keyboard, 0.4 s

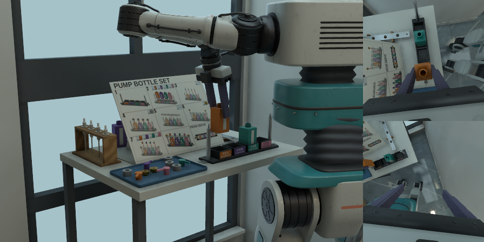R 553 44 1605, 0 100 0, 98 0 18, 128. L 133 302 1564, 19 97 15, 63 0 -77, 47. Base. Camera 465, 0 21 98, 100 0 0

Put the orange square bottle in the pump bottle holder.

L> f37 x10
